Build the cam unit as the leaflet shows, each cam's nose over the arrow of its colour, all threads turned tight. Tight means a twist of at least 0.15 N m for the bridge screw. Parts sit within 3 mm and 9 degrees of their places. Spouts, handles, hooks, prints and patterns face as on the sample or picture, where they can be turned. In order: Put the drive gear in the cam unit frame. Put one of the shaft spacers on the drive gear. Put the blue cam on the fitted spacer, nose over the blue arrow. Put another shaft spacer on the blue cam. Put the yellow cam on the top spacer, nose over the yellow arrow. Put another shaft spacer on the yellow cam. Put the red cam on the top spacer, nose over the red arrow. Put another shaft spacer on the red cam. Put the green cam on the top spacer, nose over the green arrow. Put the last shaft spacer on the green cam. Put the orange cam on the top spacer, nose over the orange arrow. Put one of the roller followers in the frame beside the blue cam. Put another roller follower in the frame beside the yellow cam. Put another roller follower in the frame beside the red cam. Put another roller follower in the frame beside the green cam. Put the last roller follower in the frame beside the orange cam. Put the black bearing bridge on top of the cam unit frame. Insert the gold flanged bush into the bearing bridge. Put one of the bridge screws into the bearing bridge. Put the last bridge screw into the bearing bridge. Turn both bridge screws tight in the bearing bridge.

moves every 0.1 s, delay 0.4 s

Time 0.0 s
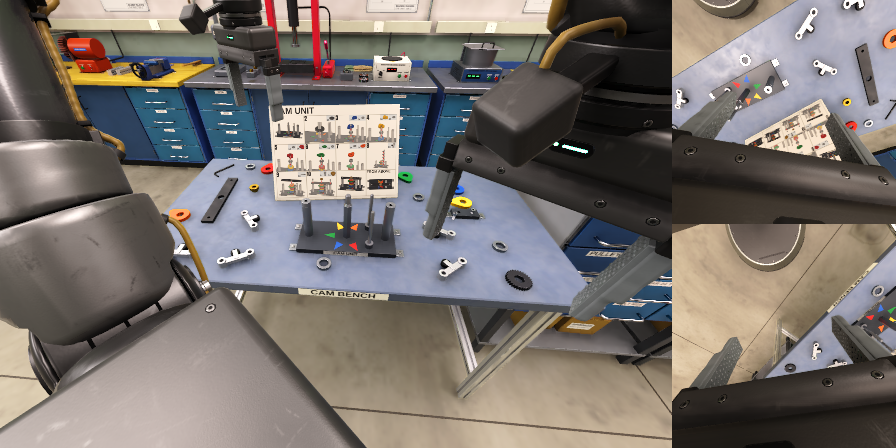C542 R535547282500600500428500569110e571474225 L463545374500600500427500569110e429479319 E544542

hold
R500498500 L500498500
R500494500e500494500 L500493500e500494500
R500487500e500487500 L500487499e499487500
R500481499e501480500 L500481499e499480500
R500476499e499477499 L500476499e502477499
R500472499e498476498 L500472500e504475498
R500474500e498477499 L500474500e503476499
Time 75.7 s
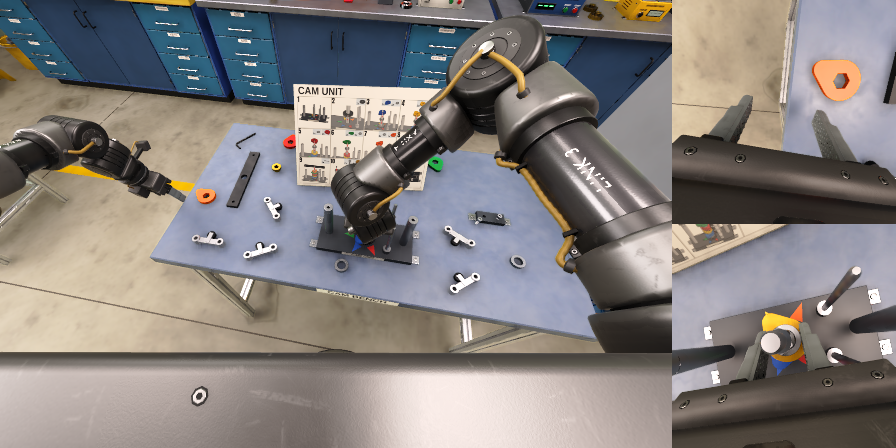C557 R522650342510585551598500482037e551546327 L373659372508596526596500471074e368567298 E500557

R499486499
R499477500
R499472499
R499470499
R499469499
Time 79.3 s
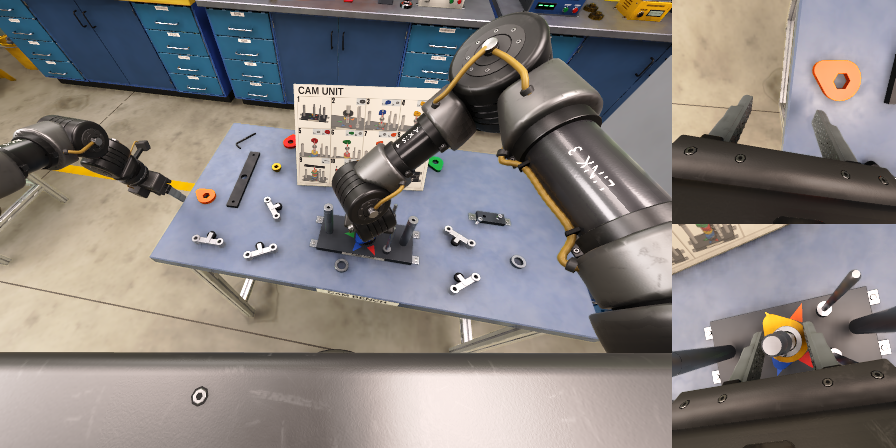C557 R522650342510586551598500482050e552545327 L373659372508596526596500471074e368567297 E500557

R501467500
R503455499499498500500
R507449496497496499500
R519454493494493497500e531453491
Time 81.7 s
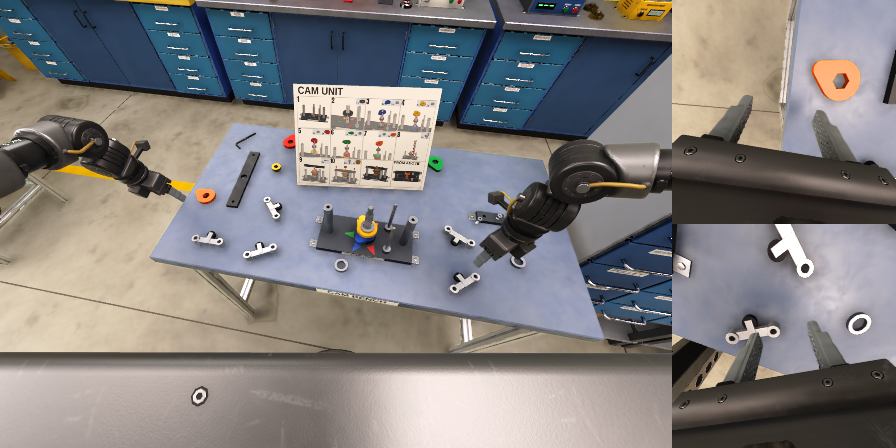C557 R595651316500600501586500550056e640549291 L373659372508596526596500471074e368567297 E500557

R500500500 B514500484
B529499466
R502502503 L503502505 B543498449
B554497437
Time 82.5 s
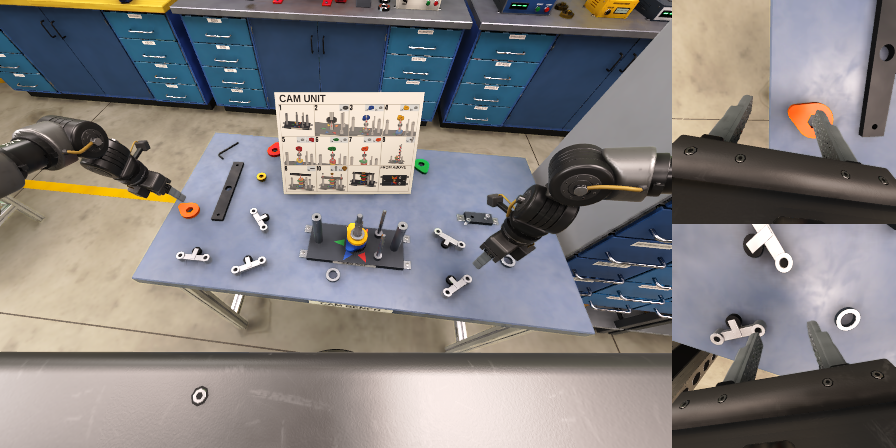C557 R596652316500600501586500552056e642550293 L374659373509596527596499471074e369567299 E500557

B534498461
R499499498 L498498497 B519499477
R498499498 L498498496
R497497497501499500500 L497498494
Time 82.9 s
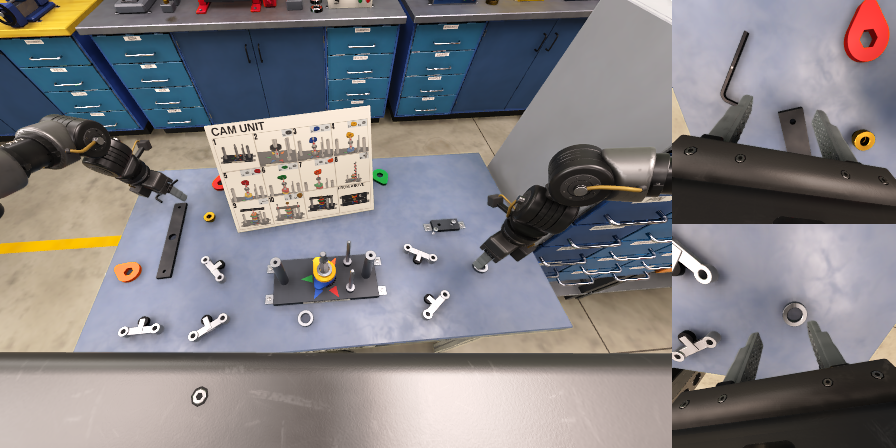C557 R596653315500600500586500551056e641550290 L374660372508596526596500471074e368567297 E500557

hold
hold
R501502503
hold
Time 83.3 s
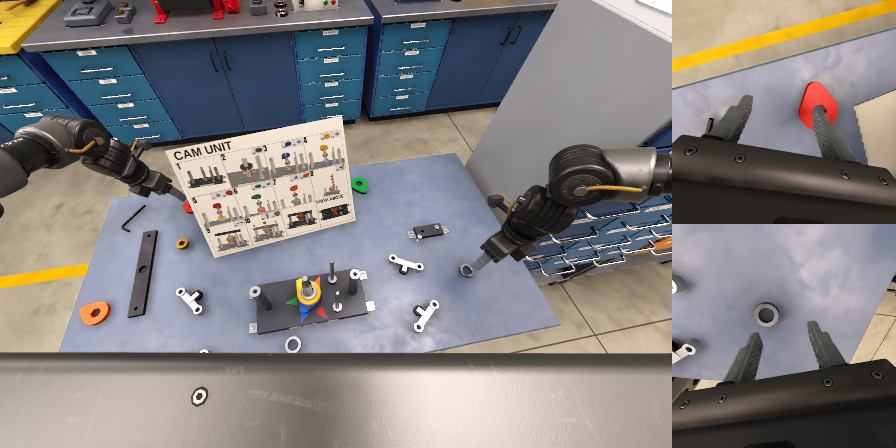C557 R595653315500600500586501551056e640550289 L373659372508596526596500471074e368567296 E500557

hold
hold
hold
hold
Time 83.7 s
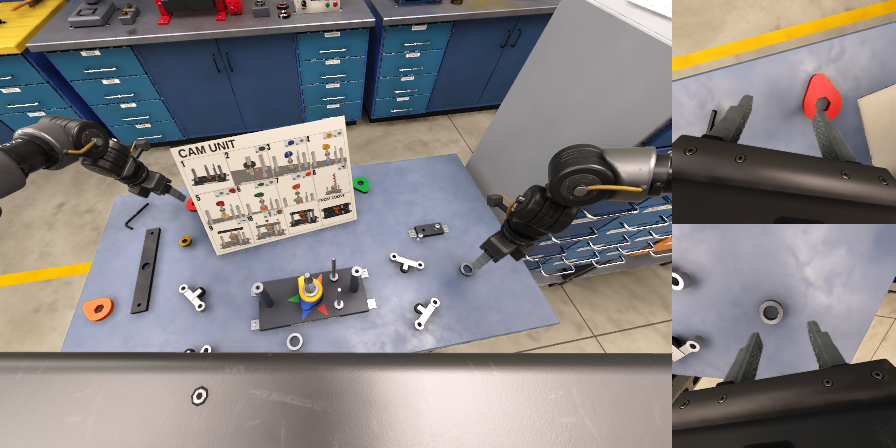C557 R596653316500600501586500552056e641550291 L373659372508596526596500471074e368567297 E500557

R499501501502500501500 L505496501
R496501500504500502500 L512492500
R492504498507500505500 L525492498
R490507498510500506500 L536495497
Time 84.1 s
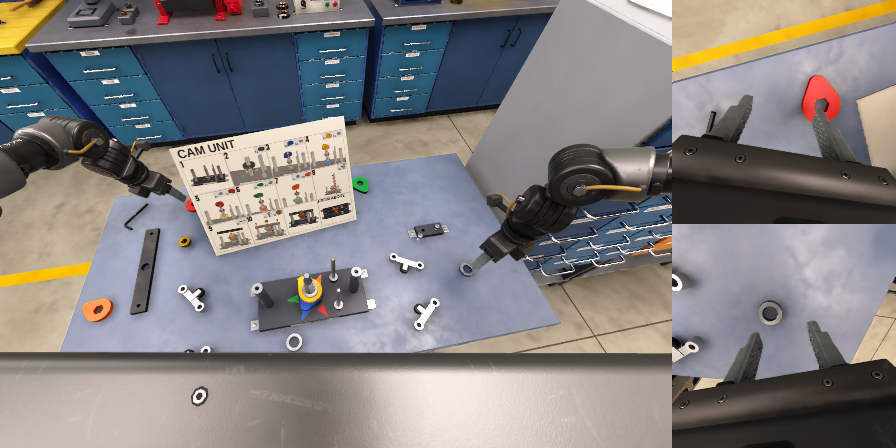C557 R596653316500600501586500552056e641550291 L373659372508596526596500471074e368567298 E500557

R490510499512500507500 L533501498
R492511501512500507500 L522505499500499500500
R495510501509500506500 L509505499
R497506501506500504500 L503502500500500500500
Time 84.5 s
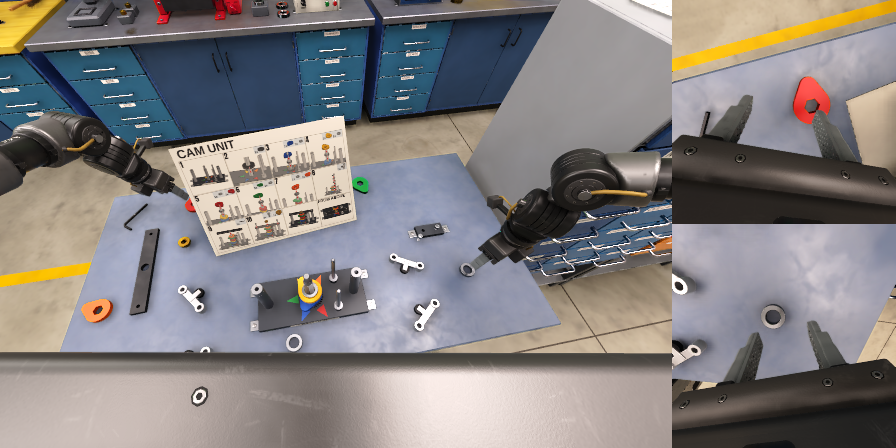C557 R594653316496600506586500552056e643552288 L378657372508596526596500471074e367566297 E500557

hold
hold
R500500500501500500500
hold
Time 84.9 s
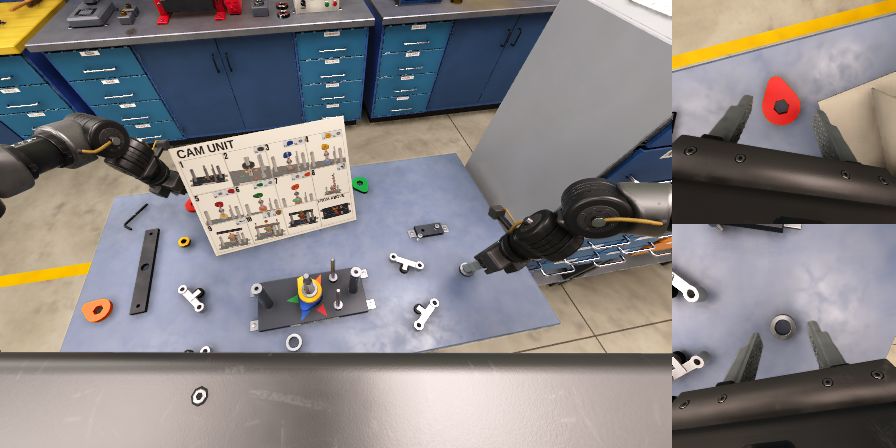C557 R590658316488597521586500552056e647557280 L388658371508596527596500472074e368567298 E500557

hold
R500500500
L499502500500501500500
L499506499500502500500
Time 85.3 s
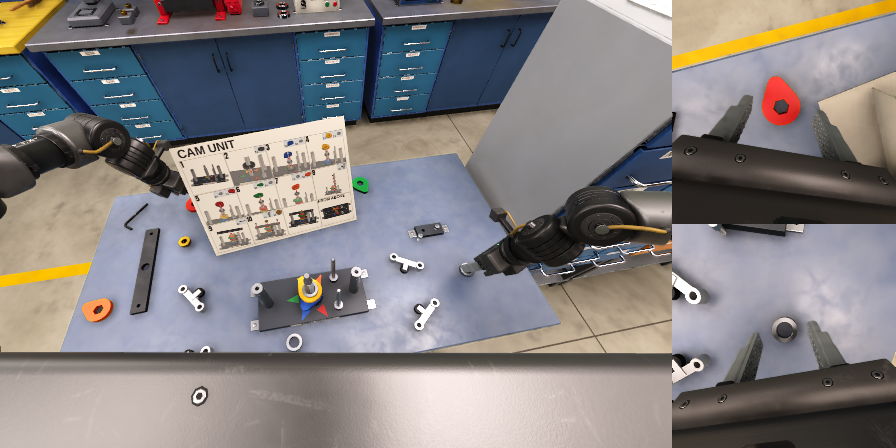C557 R590658316486596523586500552056e649558278 L388658371508596526596500471074e369567298 E500557

L499513499500503500500
L500520499500503500500
L500522499
L500518500500501500500
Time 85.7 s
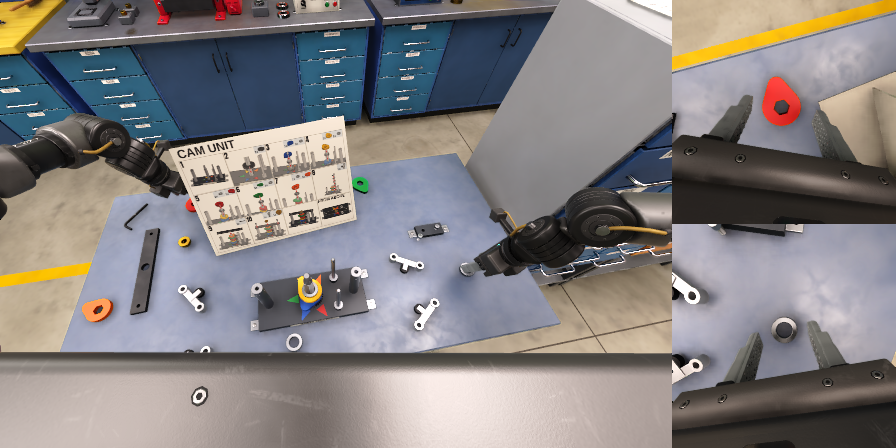C557 R590658316486596524586500552056e649558278 L388659371508596526596500471074e369567298 E500557

L499511500
hold
hold
L500499499500500500469
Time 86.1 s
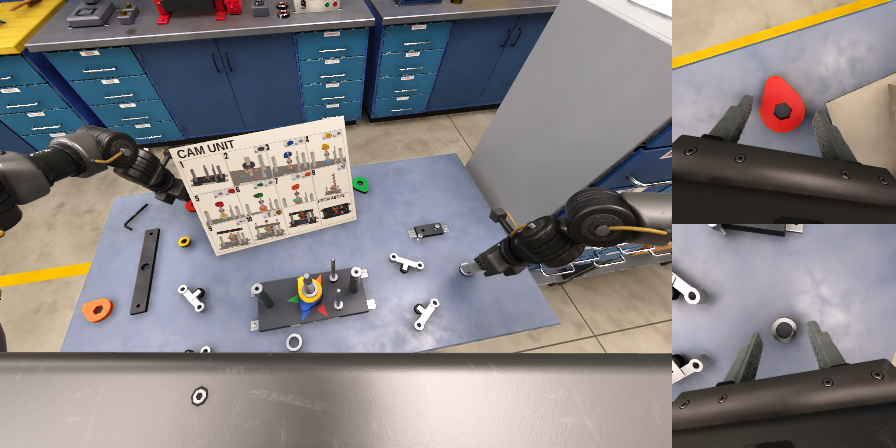C557 R590658316486596524586500552056e649558278 L388666371509596526595500468074e371571299 E500557

hold
L500500500
hold
hold
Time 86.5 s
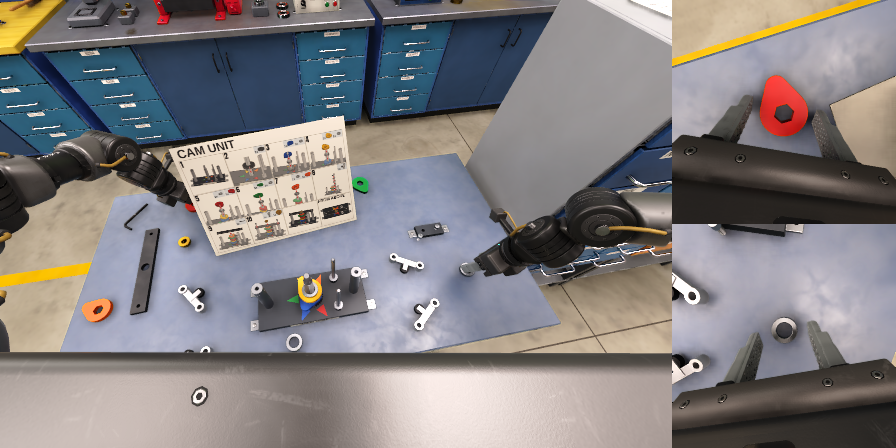C557 R590658316486596524586500552056e649558278 L387668371509596526594500467074e372572299 E500557

hold
hold
hold
L497493499500502500500
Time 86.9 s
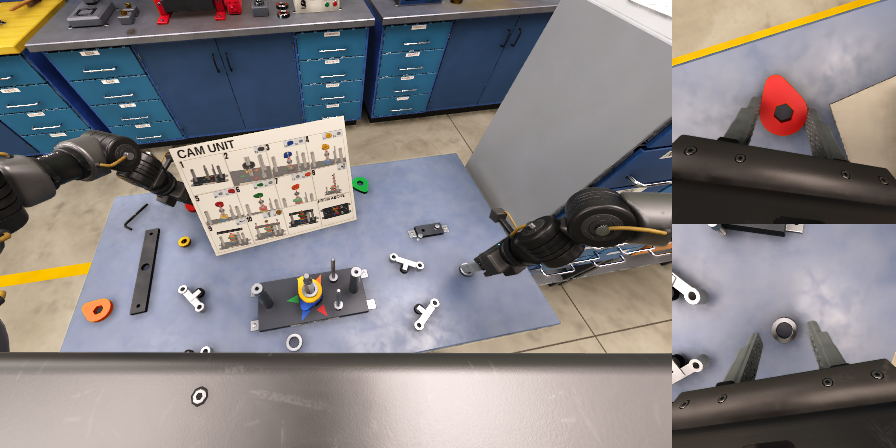C557 R590658316486596524586500552056e649558278 L387668371509596526595500467055e371572299 E500557

L493486498500505500500
L485478494500511500500
L479473488500516500500
L480469481500519500500
L486469475500521500500
L495470469500521500500
L504472467500521499500
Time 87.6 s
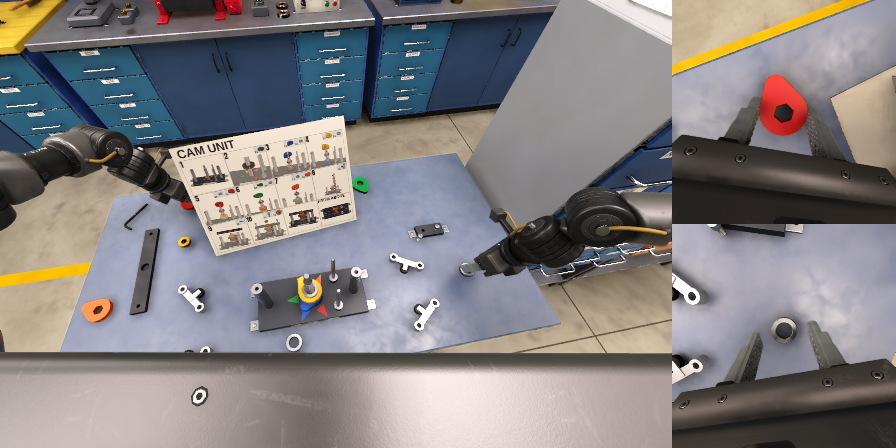C557 R590658316486596524586500552056e649558278 L384663370511596525592500460055e369569298 E500557

L512475465499521500500
L517478465499521500500
L522481466499521500500
L525483467499521499500
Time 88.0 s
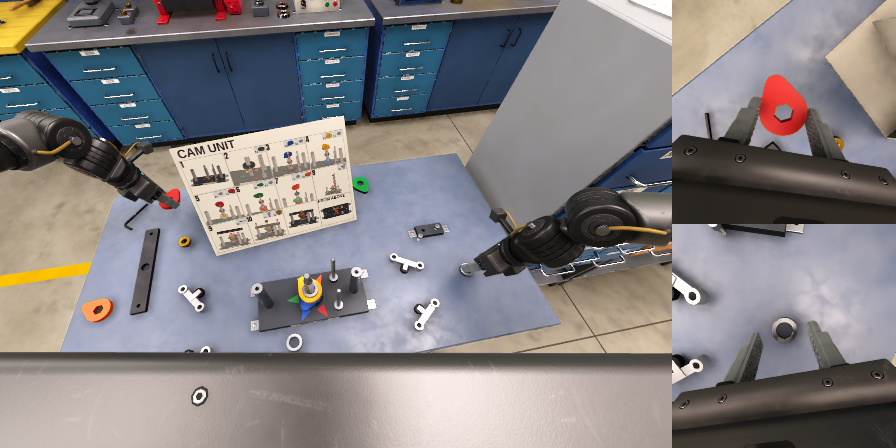C557 R590658316486596524586500552056e649558278 L379651361517596522577501436055e360560289 E500557

L528484468499521499500
L530485470500520500500
L532487471500520500500e498492496
L534488472500521500500e500492501
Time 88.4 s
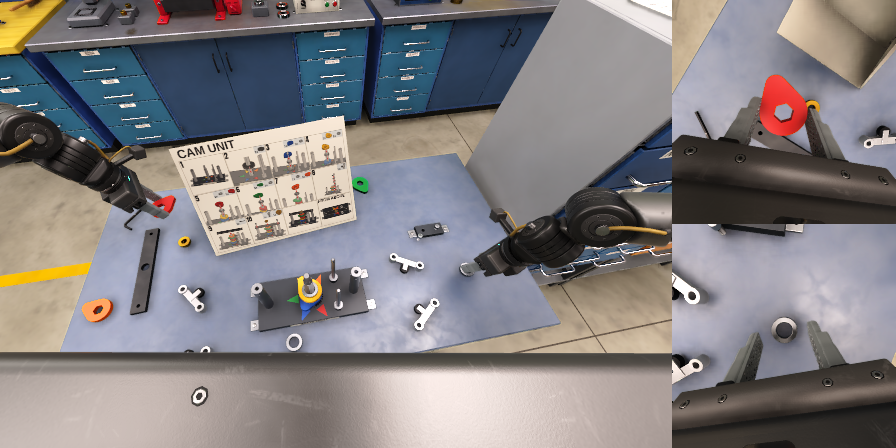C557 R590658316486596524586500552056e649558278 L385642347522596516555501416055e353555280 E500557

L534490473499521500500e502493506
L536490474499521499500
L536491476499520499500
L537491476499520500500
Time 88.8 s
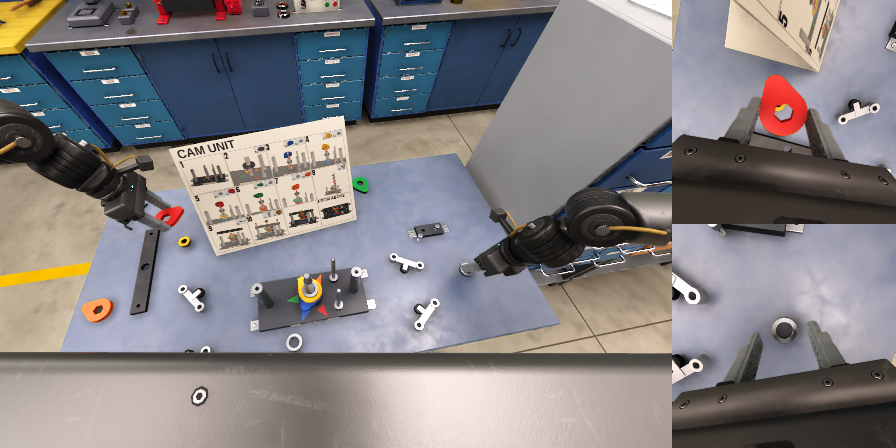C557 R590658316486596524586500552056e649558278 L397635334526596509528501404055e351552276 E500557

L537492477500521500500
L538493478500521500500
L538494479499521500500
L539494480499520500500
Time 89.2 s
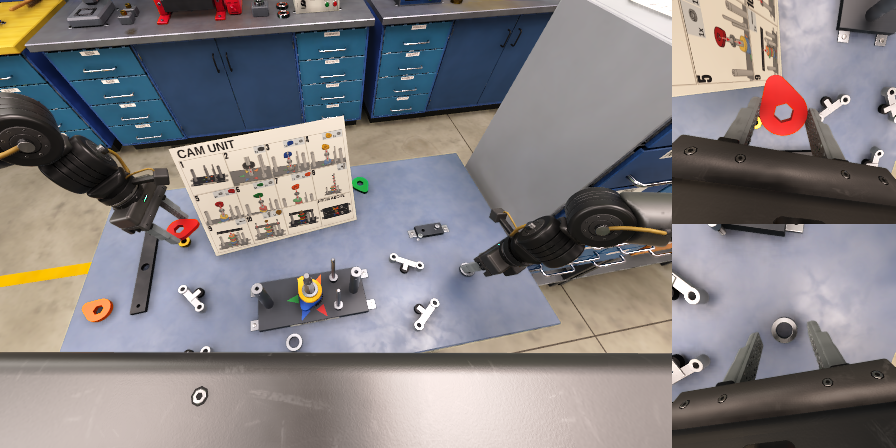C557 R590658316486596524586500552056e649558278 L411631323528596500499500400055e353549279 E500557

L539494481500520499500e524492529
L539494482500521499500e527492531
L539495483500521500500
L540496483499521500500
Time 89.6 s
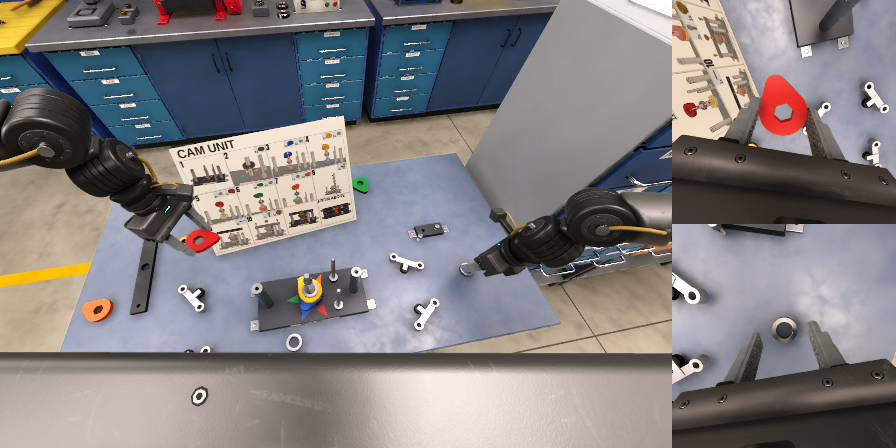C557 R590658316486596524586500552056e649558278 L426629314526596492470500405055e359548288 E500557

L540496485500520500500
L540496486500520499500
L540497487500520499500
L541498487500520500500
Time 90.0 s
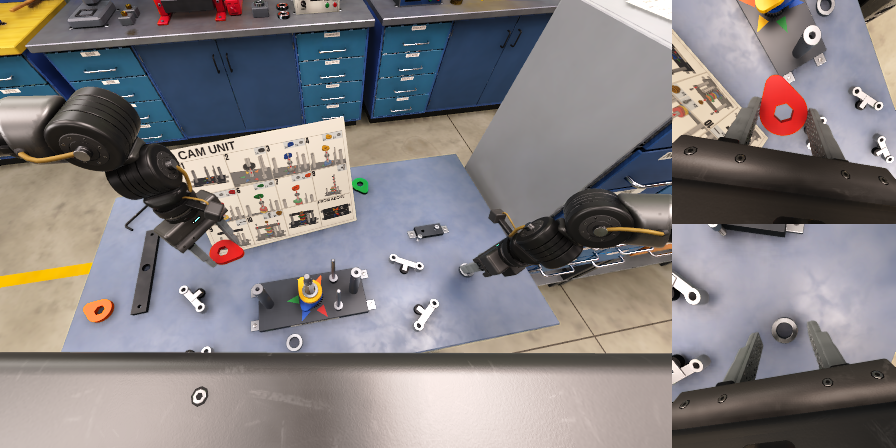C557 R590659316486596524586500552056e649559279 L442627307522596485443500418055e370547301 E500557

L541498488500520500500e555495525
L541499489500521500500e556493522
L540500491500520500500
L539501493500519499500
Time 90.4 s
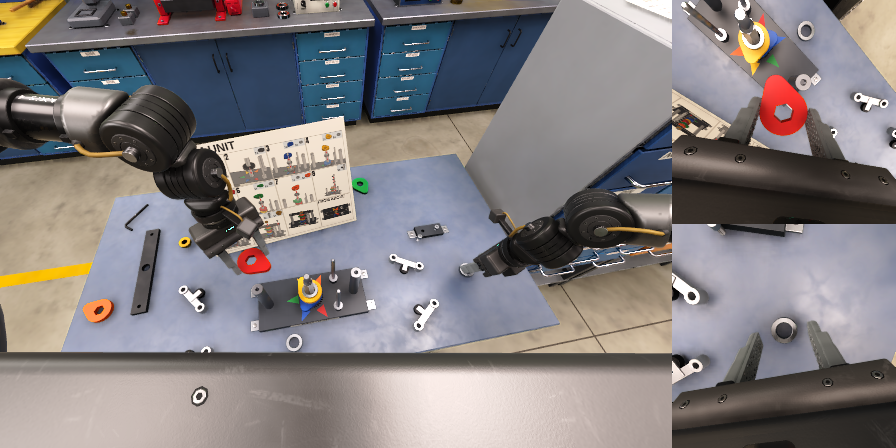C557 R590659316486596524586500552056e648559278 L459626301517596479422500437055e387546314 E500557

L530503495499515499500e542495508
L520505497500511500500e531490505
L509503499e518491501
hold
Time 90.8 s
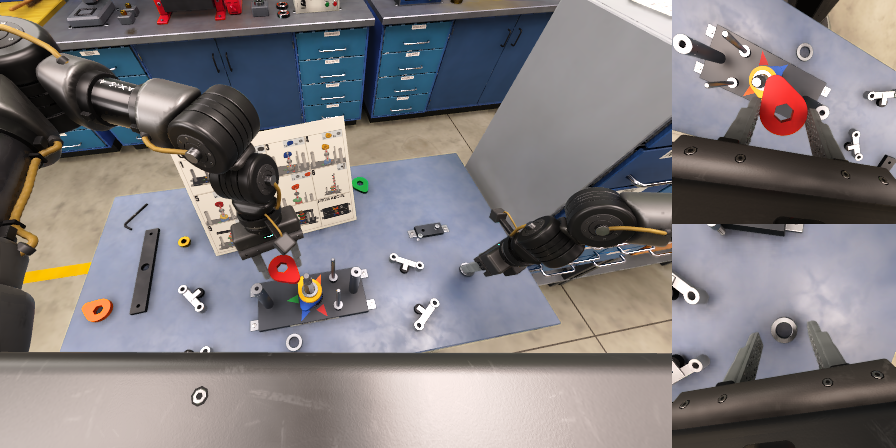C557 R590658316486596524586500552056e648558278 L476625296510596475407500463055e410543324 E500557

hold
L499500500
hold
L500502500
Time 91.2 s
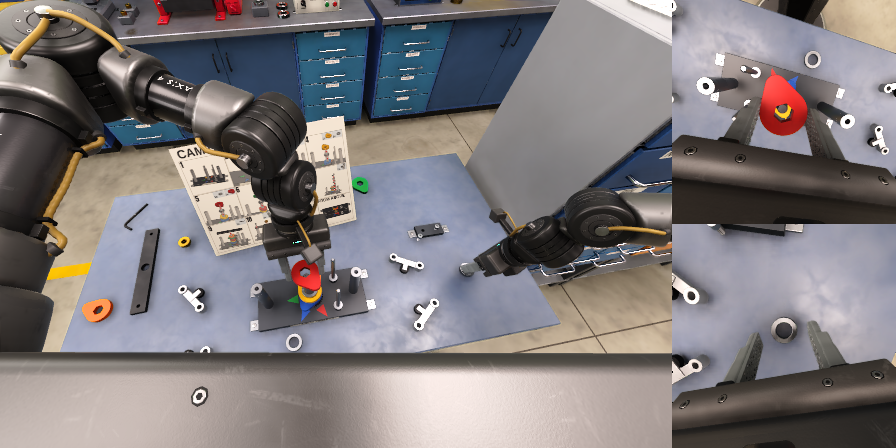C557 R590659316486596524586500552056e648558278 L485626295506596473402500478055e424541326 E500557

L500506499
L500513499500501500500
L500521499
L500527500
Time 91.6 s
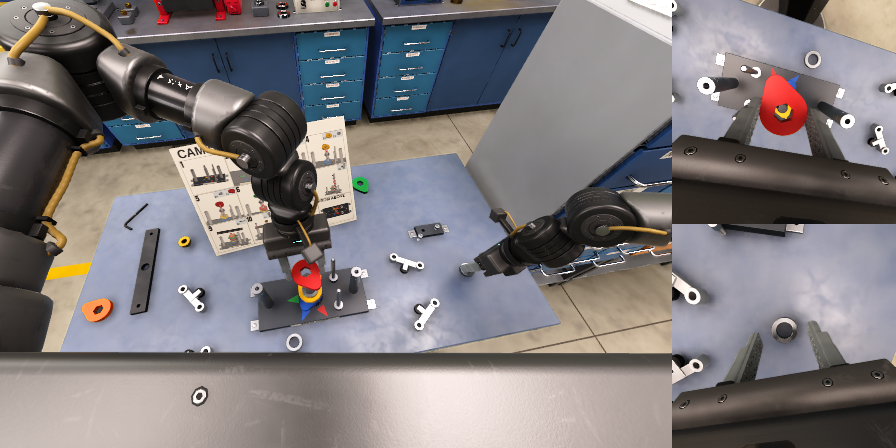C557 R590658316486596524586500552056e649558278 L485626295506596473402500478055e424540326 E500557

L500531500
L500532500
L500532500
L500527500
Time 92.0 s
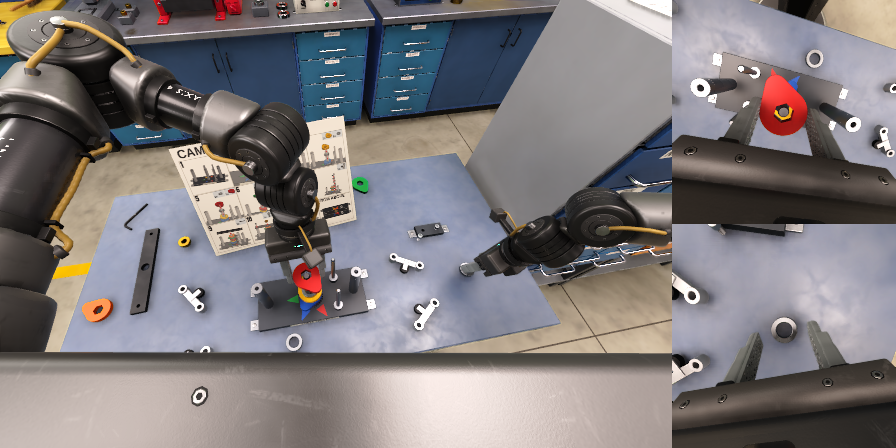C557 R590658316486596524586500552056e649558278 L485631295506596473402500479055e425545327 E500557

L500518500
L499509500
hold
hold
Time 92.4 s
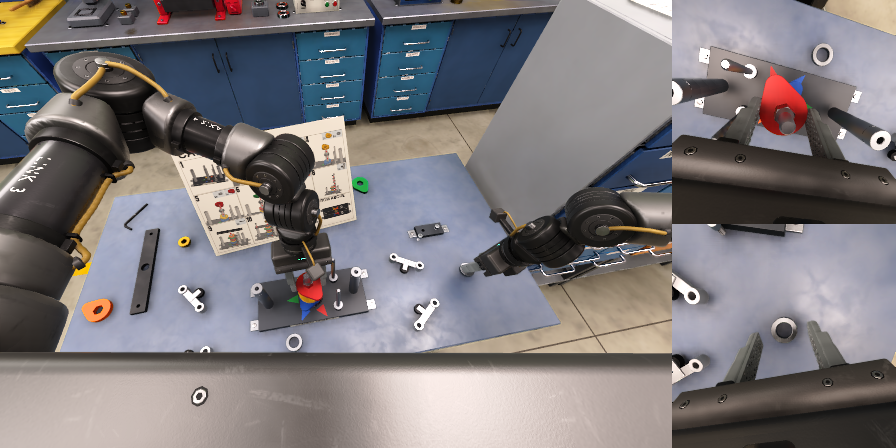C557 R590658316486596524586500552056e649558278 L485644295506596473402500479055e426555327 E500557

hold
R499504500 L500500500
R498509500
R498516500
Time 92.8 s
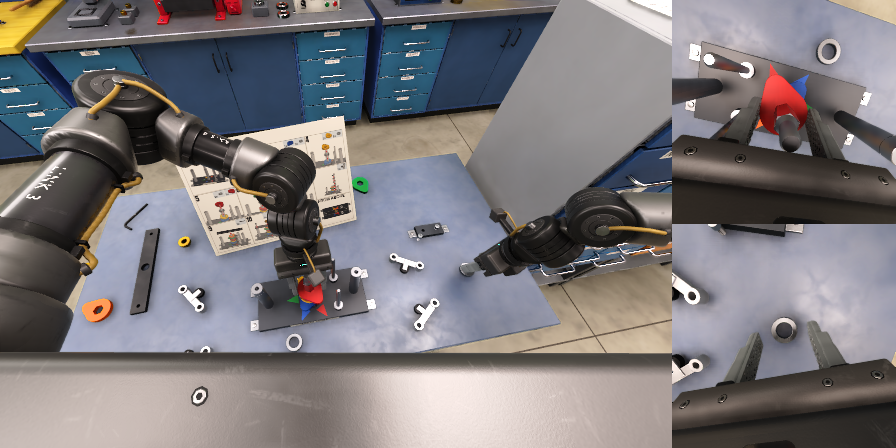C557 R590658316486596524586500552056e649558278 L485649295506596473402500479055e426559327 E500557

R499521499
R499520499
R500514500
R500506500
